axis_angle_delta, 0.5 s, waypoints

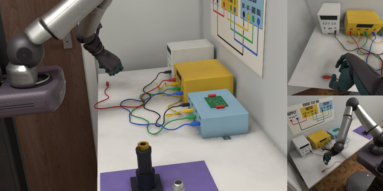R 315 380 79, -15 56 -81, 92 -22 -32, 12, tips 18 28 107, 17 66 108, 6 44 74, -10 40 66, -21 39 60. Base. Camera 343 -1234 608, 6 92 -38, 99 -10 -7

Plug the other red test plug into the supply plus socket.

position: -1.9 1.4 -3.8; rotation: -0.34 0.03 0.94 16.9; gripper: 1.2; thumb: 0.0 0.0 0.0; index: 0.0 0.0 0.0; middle: 0.0 0.0 0.1; ring: 0.0 0.0 0.0; little: 0.1 0.0 -0.1
base: 0.0 0.0 0.0
